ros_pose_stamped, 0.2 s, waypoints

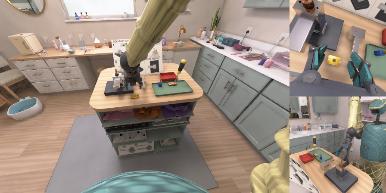R 676 23 91, 50 4 -86, 9 -100 1, 71. Base. Camera 132 -34 462, 76 -2 -65, -4 -100 -2
pose: {position: {x: 0.6762, y: 0.0231, z: 0.0913}, orientation: {x: -0.964, y: -0.046, z: -0.262, w: 0.009}}
gripper: {position: 0.0709}
base: {forward: 0.0000, left: 0.0000, turn_left: 0.000}

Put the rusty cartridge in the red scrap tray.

pose: {position: {x: 0.6794, y: 0.0264, z: 0.1449}, orientation: {x: -0.965, y: -0.046, z: -0.260, w: 0.010}}
gripper: {position: 0.0366}
base: {forward: -0.0002, left: 0.0000, turn_left: 0.000}
